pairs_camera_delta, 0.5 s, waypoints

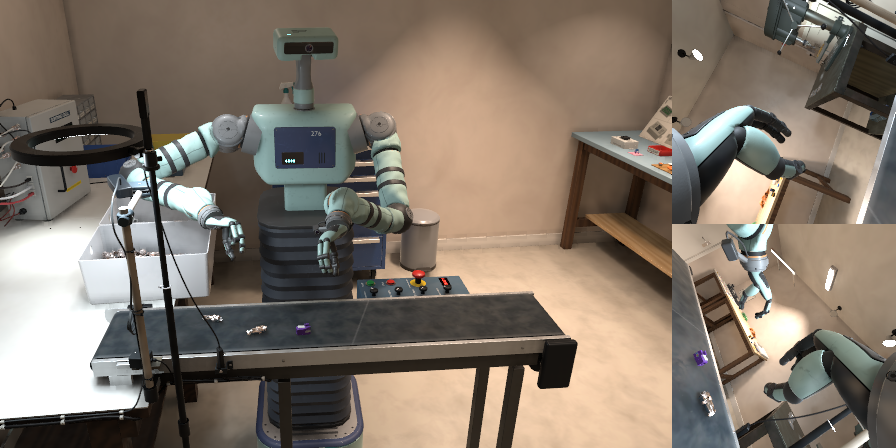R -244 70 1372, 30 92 -26, 61 -39 -69, 20, tips 13 17 104, 12 62 105, 5 37 62. L -10 107 1292, 13 97 -21, 36 15 92, 37, tips 13 -14 105, 20 -64 105, 5 -64 105. Base. Camera 1754, 1 -92 -39

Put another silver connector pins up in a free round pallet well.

R: position x=+26 y=+28 z=-6 rotation rx=+15.8 ry=+8.6 rz=-0.7 grip=+1 thumb thumb_x=+0 thumb_y=-1 thumb_z=+0 index index_x=+0 index_y=+0 index_z=+0 middle middle_x=+0 middle_y=+0 middle_z=+0 | L: position x=-1 y=-1 z=+1 grip=+1 thumb thumb_x=+0 thumb_y=+0 thumb_z=+0 index index_x=+0 index_y=+0 index_z=+0 middle middle_x=+0 middle_y=+0 middle_z=+0 | base forward=+0 left=+0 turn_left=+0.0
